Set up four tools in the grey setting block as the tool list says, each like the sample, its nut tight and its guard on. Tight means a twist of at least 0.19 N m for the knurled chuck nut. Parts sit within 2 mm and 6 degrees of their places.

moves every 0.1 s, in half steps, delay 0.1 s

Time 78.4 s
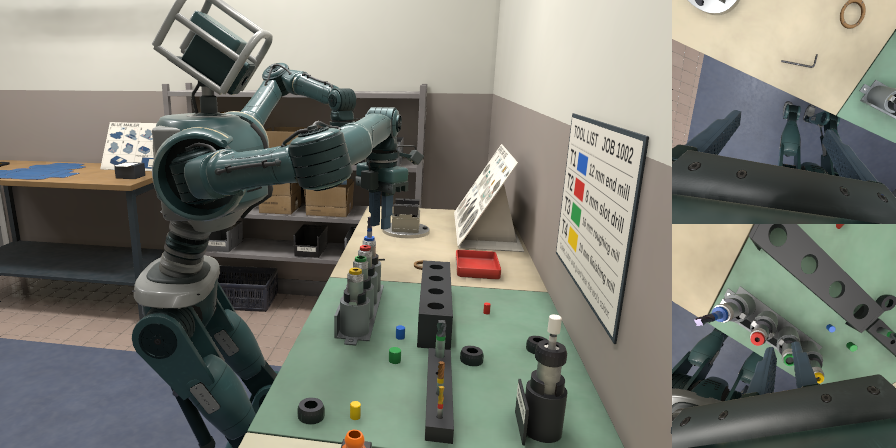C516 R526579522499600500562500422025e494531455 L508572623500600499502499400110e459505680

R513516397
R513516397
R515516396
R513518397
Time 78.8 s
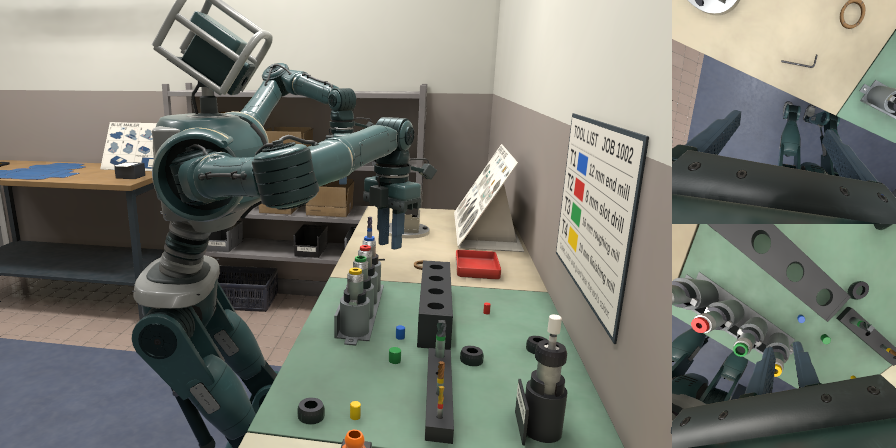C516 R529583499499600499562500422025e481536442 L508572623500600499502499400110e459505680

R513520397499500498500
R513518397
R513518397
R513520397
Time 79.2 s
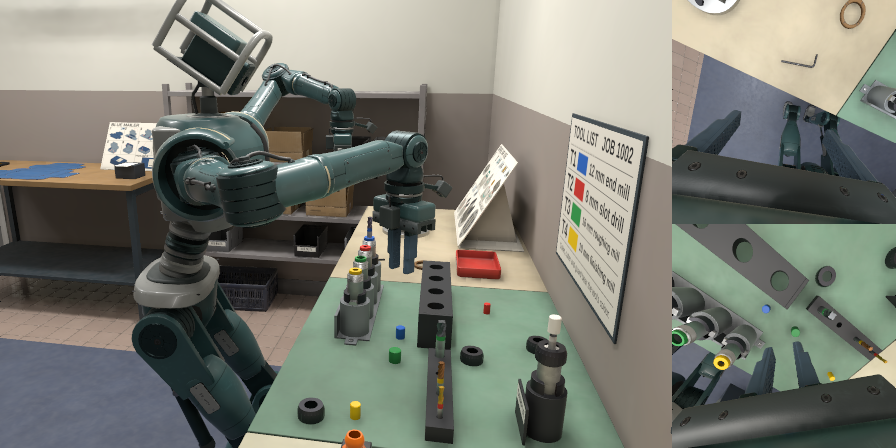C516 R531587477499600500563500422025e470540435 L508572623500600499502499400110e459505680

R513522397e472504489
R514522399
R514522399
R511526398
